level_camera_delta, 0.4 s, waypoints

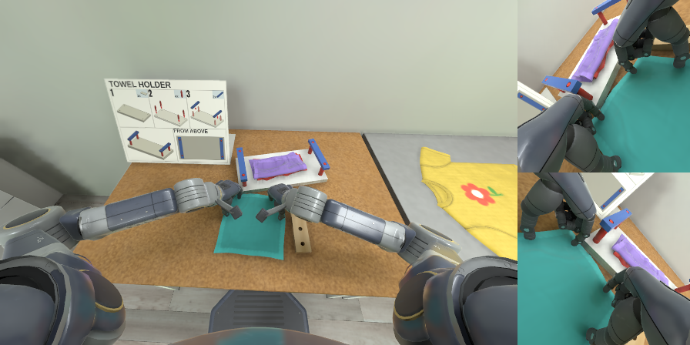R 60 557 281, 1 100 -2, -35 2 94, 42, tips 15 8 124, 15 86 126, 6 44 74, -10 41 66, -21 39 60. L -91 557 293, -1 100 -3, -47 -3 -88, 42, tips 15 -7 125, 15 -86 126, 6 -44 75, -10 -40 67, -21 -39 60. Base. Head 0 52. Camera 1375, 0 79 62, 100 0 0

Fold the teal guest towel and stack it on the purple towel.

R500505500500501500492t500509500i500493500m500500500r500500499l500500498 L500505500500499500501t500500500i500500500m500500500r500500500l501500500 B500500500
